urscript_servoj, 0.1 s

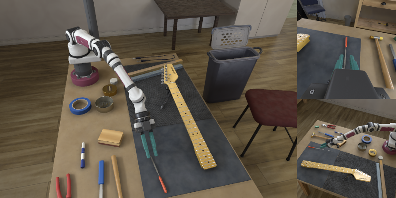R joints -29 77 45 -63 22 65, 671 288 904, 76 10 -64, 13 -99 0, 20. Camera 1149 178 1637, -74 15 -66, 20 98 0
servoj([-0.4977, 1.3368, 0.7826, -1.1078, 0.3868, 1.1273])
rq_move(191)

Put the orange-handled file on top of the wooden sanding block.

servoj([-0.4934, 1.4180, 0.6543, -0.9302, 0.4213, 0.9217])
